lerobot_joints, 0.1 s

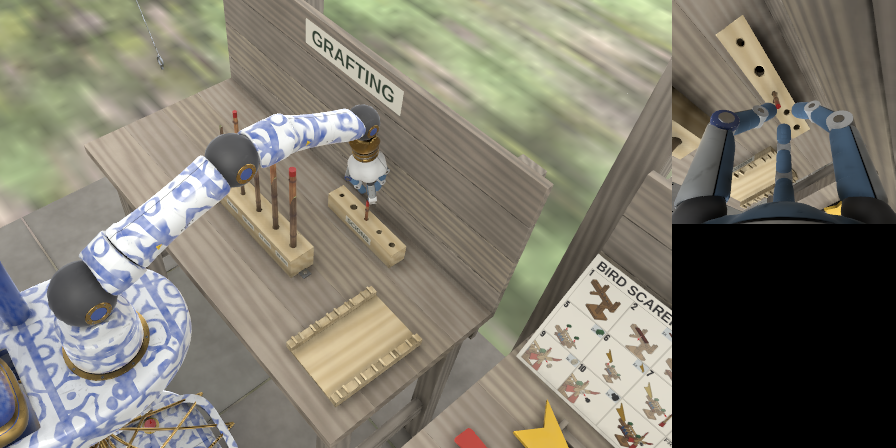R joints -6 64 -3 47 3 58 61, 740 59 918, 20 1 -98, 53 -84 9, 21, tips 0 -18 146, 16 10 147, -16 9 147. Torso joints 569. Base. Camera 37 -704 2067, 39 49 -78, 82 -58 4
{"j1.pos": -6.4, "j2.pos": 63.6, "j3.pos": -3.4, "j4.pos": 47.4, "j5.pos": 3.4, "j6.pos": 57.7, "j7.pos": 61.0, "grip.pos": 15, "thumb_x.pos": 0.0, "thumb_y.pos": -18.4, "thumb_z.pos": 146.4, "index_x.pos": 16.3, "index_y.pos": 9.6, "index_z.pos": 146.7, "middle_x.pos": -16.3, "middle_y.pos": 9.2, "middle_z.pos": 146.5, "t1.pos": 569.4, "forward.pos": 0.0, "left.pos": 0.0, "turn_left.pos": 0.0}

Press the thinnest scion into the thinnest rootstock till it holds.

{"j1.pos": -6.5, "j2.pos": 64.3, "j3.pos": -3.5, "j4.pos": 47.8, "j5.pos": 3.3, "j6.pos": 56.4, "j7.pos": 60.9, "grip.pos": 15, "thumb_x.pos": 0.0, "thumb_y.pos": -18.6, "thumb_z.pos": 146.4, "index_x.pos": 15.9, "index_y.pos": 9.2, "index_z.pos": 146.7, "middle_x.pos": -16.1, "middle_y.pos": 9.1, "middle_z.pos": 146.7, "t1.pos": 569.4, "forward.pos": -0.1, "left.pos": 0.0, "turn_left.pos": 0.0}
